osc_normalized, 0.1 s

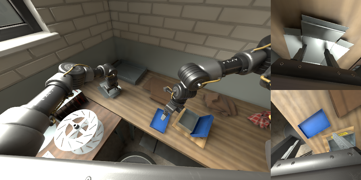R 399 -188 916, 2 2 -100, 69 -72 0, 110. L 679 259 776, 24 23 -94, -70 72 0, 60. Base. Head 3 49. Camera 127 4 1422, 66 3 -75, 5 -100 0

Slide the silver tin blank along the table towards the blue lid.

[0.000, 0.000, 0.000, 0.000, 0.000, 0.000, -1.00, -0.065, -0.079, -0.001, -0.019, 0.023, 0.003, -0.10, 0.000, 0.000, 0.000, 0.000, 0.000]
